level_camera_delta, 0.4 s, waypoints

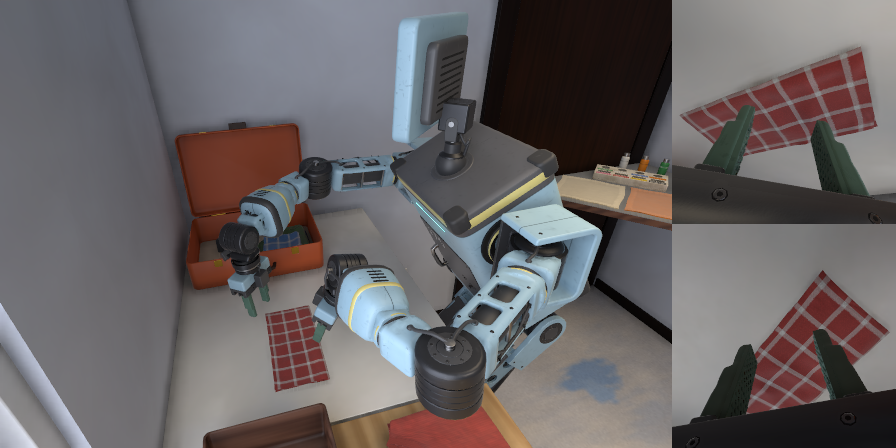R -226 678 757, 9 100 0, 42 -4 91, 50. L -54 680 669, -30 94 15, -42 1 -91, 50. Base. Camera 773, -2 50 86, 100 3 0

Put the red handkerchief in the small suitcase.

R549524454497446505500 L496523547502446519500 B500500500
